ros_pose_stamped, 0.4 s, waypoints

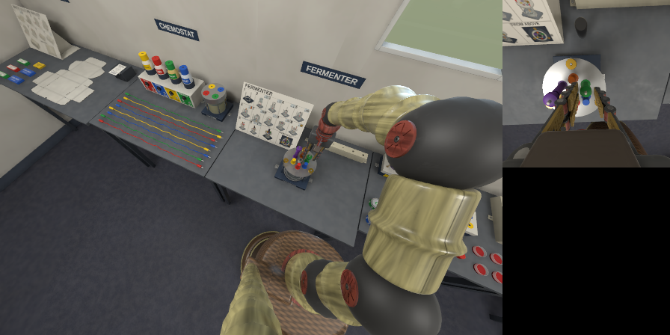R 533 118 994, -1 -1 -100, -4 -100 1, 34. Base. Camera 35 218 1722, 40 17 -90, 40 -92 0
pose: {position: {x: 0.5330, y: 0.1181, z: 0.9940}, orientation: {x: 1.000, y: -0.018, z: -0.006, w: 0.004}}
gripper: {position: 0.0337}
base: {forward: 0.0000, left: 0.0000, turn_left: 0.000}

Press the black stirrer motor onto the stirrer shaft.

pose: {position: {x: 0.5593, y: 0.1189, z: 1.0488}, orientation: {x: 1.000, y: 0.026, z: -0.001, w: 0.003}}
gripper: {position: 0.0537}
base: {forward: 0.0001, left: -0.0003, turn_left: 0.001}
